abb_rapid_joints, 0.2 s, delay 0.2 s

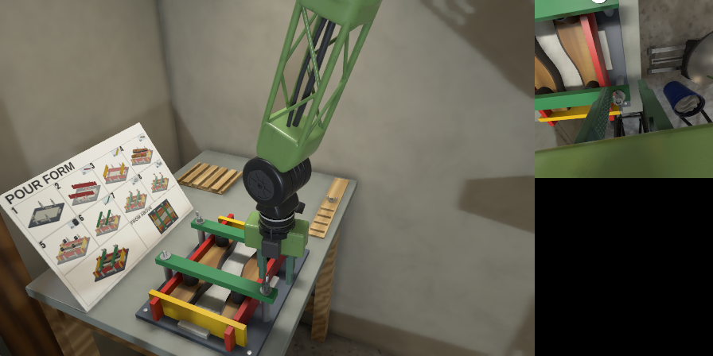R joints -12 53 109 0 18 70, 811 164 115, 0 0 -100, -84 -54 0, 44. Torso joints 862. Base. Camera 417 517 663, 66 -55 -51, -65 -76 0
MoveAbsJ [-12.3,53.0,108.8,-0.5,18.0,69.8], vmax, fine, tool0;
g_MoveTo 43.8;
Set_torso [861.6];
Set_base [0.0,0.0,0.0];

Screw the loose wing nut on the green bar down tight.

MoveAbsJ [-12.4,52.0,113.1,-0.8,14.8,55.4], vmax, fine, tool0;
g_MoveTo 43.3;
Set_base [0.1,0.1,0.0];
